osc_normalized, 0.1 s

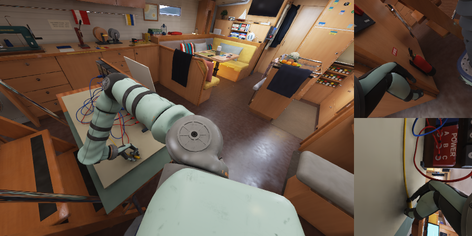R 318 -337 842, -65 -5 -75, 3 -100 5, 10, tips 10 23 104, 13 56 105, 5 37 62. L 130 339 537, 0 0 -100, -99 17 0, 13, tips 13 -22 105, 13 -57 105, 5 -37 62. Base. Head -72 40. Camera 63 -80 1414, 17 -73 -66, -95 -30 8

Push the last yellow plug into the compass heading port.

[0.000, 0.000, 0.000, 0.000, 0.000, 0.000, 1.00, 0.000, 0.000, 0.000, 0.000, 0.000, 0.000, 0.000, 0.000, 0.000, 0.000, 0.000, 0.000, 0.000, 0.000, 0.000, 0.68, 0.000, 0.000, 0.000, 0.000, 0.000, 0.000, 0.000, 0.000, 0.000, 0.000, 0.000, 0.000, 0.000, 0.000]
